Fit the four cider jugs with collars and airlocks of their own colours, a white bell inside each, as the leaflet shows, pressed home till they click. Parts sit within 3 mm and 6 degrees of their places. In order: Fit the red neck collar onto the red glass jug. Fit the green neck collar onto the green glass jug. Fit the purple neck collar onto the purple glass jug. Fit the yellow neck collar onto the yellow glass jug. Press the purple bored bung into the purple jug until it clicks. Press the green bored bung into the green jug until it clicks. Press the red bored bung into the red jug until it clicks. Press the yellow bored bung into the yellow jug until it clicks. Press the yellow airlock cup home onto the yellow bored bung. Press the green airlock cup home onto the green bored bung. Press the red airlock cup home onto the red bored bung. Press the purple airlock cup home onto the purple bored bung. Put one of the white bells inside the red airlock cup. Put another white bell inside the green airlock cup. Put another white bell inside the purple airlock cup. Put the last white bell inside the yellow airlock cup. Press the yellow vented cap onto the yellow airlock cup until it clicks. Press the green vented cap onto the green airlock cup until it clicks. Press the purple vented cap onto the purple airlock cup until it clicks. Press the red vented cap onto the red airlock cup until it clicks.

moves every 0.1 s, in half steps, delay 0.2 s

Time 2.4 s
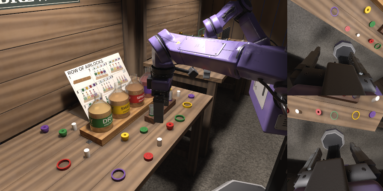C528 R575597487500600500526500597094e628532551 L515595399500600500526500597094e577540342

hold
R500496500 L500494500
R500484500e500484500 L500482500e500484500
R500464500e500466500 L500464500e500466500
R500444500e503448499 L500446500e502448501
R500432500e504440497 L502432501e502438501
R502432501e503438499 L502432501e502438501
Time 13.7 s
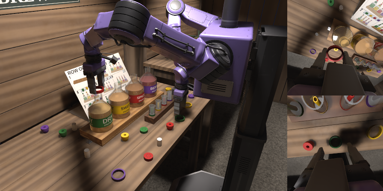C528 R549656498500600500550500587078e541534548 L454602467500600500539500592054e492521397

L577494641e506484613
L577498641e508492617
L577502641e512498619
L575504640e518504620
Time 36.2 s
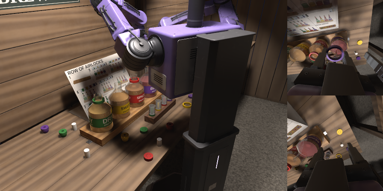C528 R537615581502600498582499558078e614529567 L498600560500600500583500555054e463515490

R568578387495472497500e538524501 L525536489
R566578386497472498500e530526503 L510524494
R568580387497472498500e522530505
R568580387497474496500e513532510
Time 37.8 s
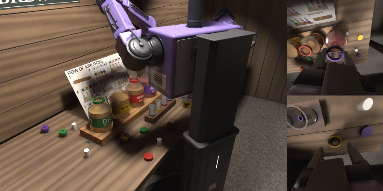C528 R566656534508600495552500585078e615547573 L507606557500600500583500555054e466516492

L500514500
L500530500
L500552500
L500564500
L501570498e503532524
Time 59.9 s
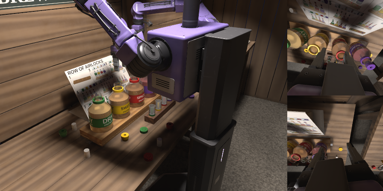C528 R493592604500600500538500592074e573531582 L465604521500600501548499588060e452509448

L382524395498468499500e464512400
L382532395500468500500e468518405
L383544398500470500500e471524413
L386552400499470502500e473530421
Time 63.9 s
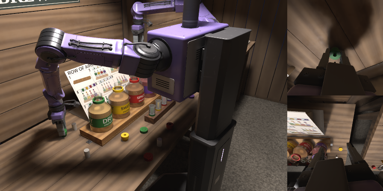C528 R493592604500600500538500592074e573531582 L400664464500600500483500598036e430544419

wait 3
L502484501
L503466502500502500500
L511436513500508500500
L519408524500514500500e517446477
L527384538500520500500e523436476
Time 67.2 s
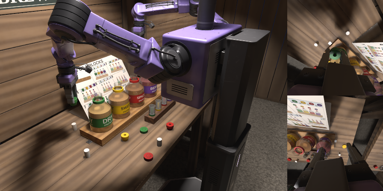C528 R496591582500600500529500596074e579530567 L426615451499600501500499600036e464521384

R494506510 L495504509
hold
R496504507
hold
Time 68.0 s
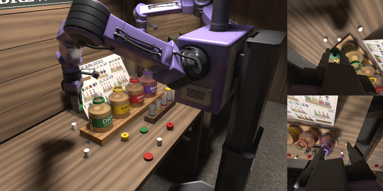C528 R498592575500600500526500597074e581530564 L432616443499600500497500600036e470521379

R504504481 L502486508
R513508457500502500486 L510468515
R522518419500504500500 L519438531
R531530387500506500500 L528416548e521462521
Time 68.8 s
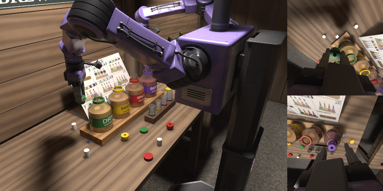C528 R502597556500600501530499596060e585527564 L437602451499600500497500600036e473514383

R542550350498510499500e483486489 L551486593e505480574
R541552351498510499500e473484483 L546520585e498492574
R541556351498510499500e462482479 L536540563e492504560
R543558352498510499500e450482475 L522544539e490508543
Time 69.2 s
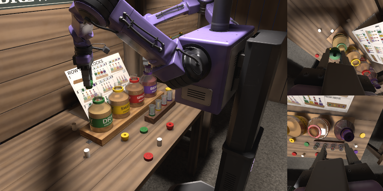C528 R508604537500600501534499594060e583525562 L443596463499600499497500600036e475510394

R544564355498510499500e440484469 L511534517e490508522
R548568357498510499500e427488462 L505522507e494506510
R549576363498510499500e417494456
R551582368497510501500e408502447
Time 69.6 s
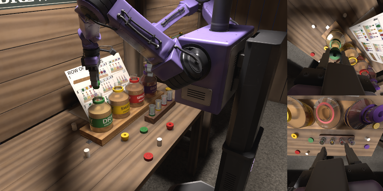C528 R514613515500600501539499592060e575522558 L447602470500600500497500600036e473511399

R552592378499510502500e402508441
R553602385499510502500e394520432
R554612395499510502500e391532428
R555620405498510499500e390546423
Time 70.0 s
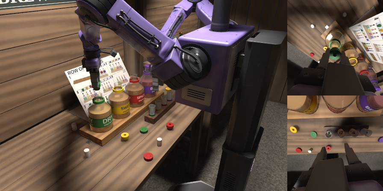C528 R521625496500600501544499590060e561522549 L447603470499600500497500600036e473511399

R552622415497510501500e396560419
R546620425497508501500e406570422
R536604444497506501500e427570439
R523582463e449560456
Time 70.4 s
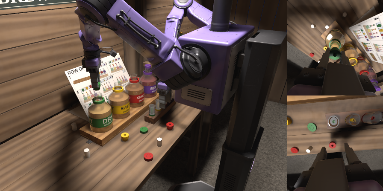C528 R529642482500600501549499587060e545530537 L447603470499600500497500600036e473511399

R513550480e472540473
Re486522488
R502510497
hold
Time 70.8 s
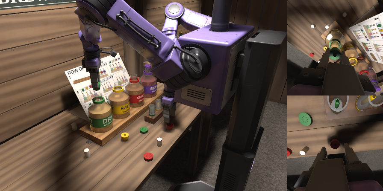C528 R533655476500600500550500586060e539537532 L447603470500600500497500600036e473511399

hold
R500500500
L501502498
L503510499
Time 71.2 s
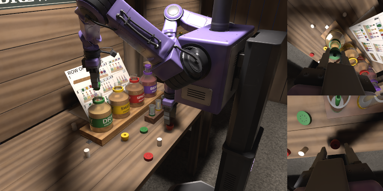C528 R533655476500600500550500586060e538538532 L447603470500600500497500600036e473511399

L504520497
L503530499
L503534499
L502532501
L502526501
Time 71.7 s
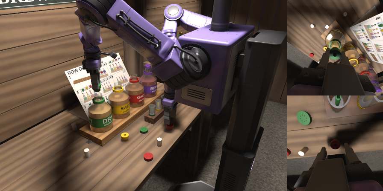C528 R533655476500600500550500586060e538538532 L447606470500600500497500600036e472512400

hold
L500508500
hold
hold
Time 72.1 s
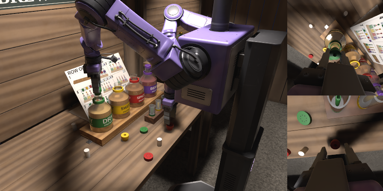C528 R533655476500600500550500586060e538538532 L447609470500600500497500600036e472513401

hold
L500510500
L501520498e492512502
L501528498
L501528498
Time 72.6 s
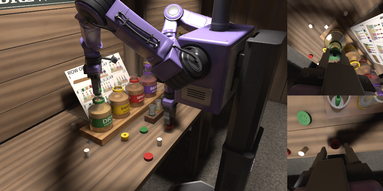C528 R533655476500600500550500586060e538538532 L447611470499600500497500600036e471513401

L500526500
L500526500
hold
hold
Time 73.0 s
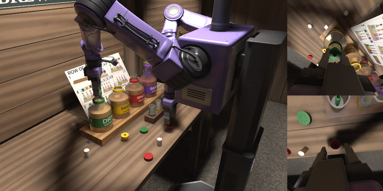C528 R533655476500600500550500586060e538538532 L447613470499600500497500600036e471514402

hold
L501526498
hold
hold
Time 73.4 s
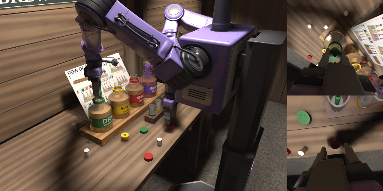C528 R533655476500600500550500586060e538538532 L447613470499600501497499600035e471514402

L501514498
L501506498
L501500498
L501496498
hold
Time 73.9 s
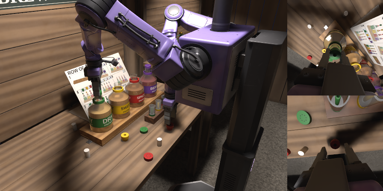C528 R533655476500600500550500586060e538538532 L447613470499600501497499600035e471514402

hold
hold
R503518499 L500496500500500500521
R504534497
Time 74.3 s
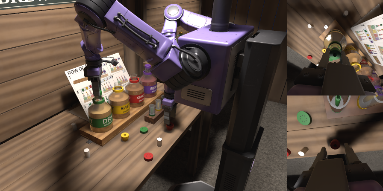C528 R533655476500600499550500586060e538538532 L447613470499600500497500600035e471514402

R504548497
R501550498 L500498500
R500538500 L500492500
R500524500500500500460 L500484500
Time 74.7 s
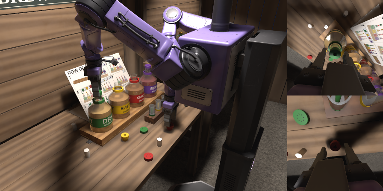C528 R533661476500600500550500586060e536542530 L447612470499600500497500600056e471514402

R500510500500500500460 L503478499
R500502500500500500460 L503476499
R500502500500500500490 L500482500
R500502500500500500490 L500488500e498502495
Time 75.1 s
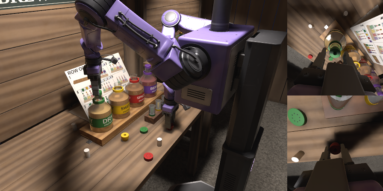C528 R533663476500600500550500586036e536544530 L448610470499600500497500600056e472513401

R500502500500500500490
L500498500
hold
hold
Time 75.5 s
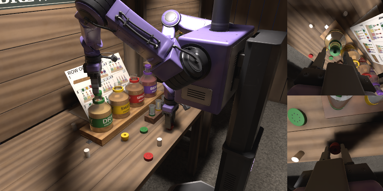C528 R533663476500600500550500586036e536544530 L448608470499600500497500600056e472513400

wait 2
R499490502 L513508498
R497476505e510484510 L529520493500502500504
R486450517500502500500e523460524 L558544486500504500500
R474424534500504500500e540438538 L582566479500506500500
R460400551e559420554 L600586476498508499500
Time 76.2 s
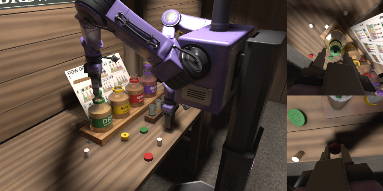C528 R533661476500600500550500586036e537542531 L451610469499600500497500600060e472513400

R453386563500506500500e575416562 L611598473498508499500
R448376569500506500500e588420567 L612606471498508499500
R444372572500508500500e593428563 L607610468501508498500
R443370574e594440557 L590614461501508498500
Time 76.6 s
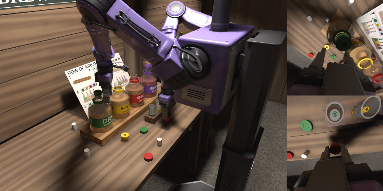C528 R527648483500600500552500585036e546530539 L464622466499600500501500600060e472512404

R443370574500506500500e592448549 L570614457501508498500
R443372574501506498500e586458543 L540614453501508498500
R440374574501508498500e577466534 L514610455501508498500
R437376577501508498500e568472526 L499596465
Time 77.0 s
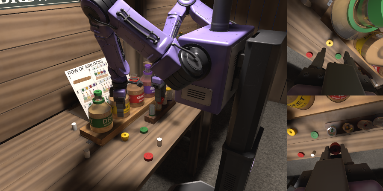C528 R519629494500600500555501583036e560521548 L477639461499600500505500600060e472515415

R436378579500508500500e556478519 L495576476
R429382582500508500500e543482513 L495548488
R427390585e528486507
R421408589500506500500e508496502
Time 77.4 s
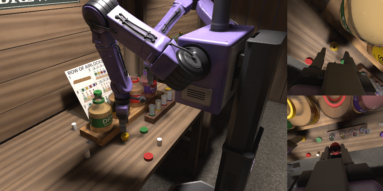C528 R508608507500600500559500581036e570517552 L477654455500600500507500600060e470522422

R415432588500506500500e489506499
R411470586500506500500e468520496
R413506578500506500500e455532495
R432534561e457536499 L500500500
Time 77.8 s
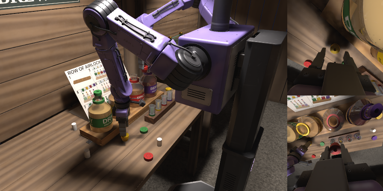C528 R498597518500600499561500579036e570518552 L477655455500600500507500600060e470523423

R455544539e465534501
R478538520e478524502
R492526507e489514503
Re495506502
